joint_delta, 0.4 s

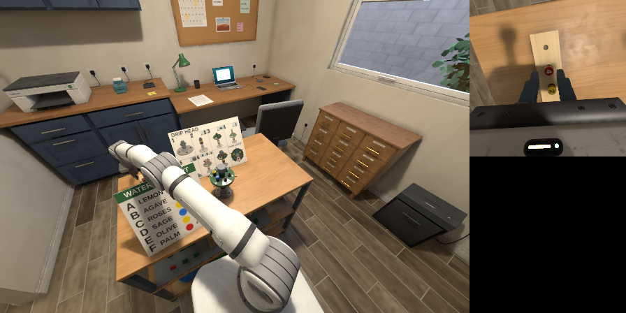R joints -33 70 41 -5 62 32, 725 406 64, 16 1 -99, 5 -100 0, 28. Torso joints 506. Base. Camera 0 120 743, 68 -27 -68, -36 -93 0

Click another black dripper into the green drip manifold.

R503516499500484499500 B500500500
